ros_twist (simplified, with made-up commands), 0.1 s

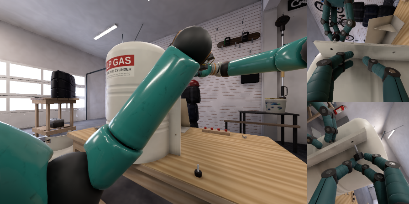R 685 -119 1024, -2 100 2, 38 -1 93, 1, tips 0 -10 146, 12 20 147, -12 -3 143. L 605 -76 962, 100 -4 1, 1 0 -100, 20, tips 0 19 146, 12 -18 146, -12 -18 146. Base. Head 1 0. Camera 174 2 858, 100 2 0, 2 -100 0

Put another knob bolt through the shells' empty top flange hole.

right_twist: {linear: {x: -0.011, y: 0.013, z: 0.001}, angular: {x: 0.02, y: -0.04, z: 0.00}}
right_gripper: {position: 0.000}
right_thumb: {thumb_x: 0.000, thumb_y: 0.000, thumb_z: 0.000}
right_index: {index_x: 0.000, index_y: 0.000, index_z: 0.000}
right_middle: {middle_x: 0.000, middle_y: 0.000, middle_z: 0.000}
left_twist: {linear: {x: 0.023, y: -0.007, z: -0.003}, angular: {x: 0.00, y: 0.00, z: 0.00}}
left_gripper: {position: 0.020}
left_thumb: {thumb_x: 0.000, thumb_y: 0.000, thumb_z: 0.000}
left_index: {index_x: 0.000, index_y: 0.000, index_z: 0.000}
left_middle: {middle_x: 0.000, middle_y: 0.000, middle_z: 0.000}
cmd_vel: {linear: {x: 0.000, y: 0.000}, angular: {z: 0.00}}
head: {pan: 0.00, tilt: 0.00}
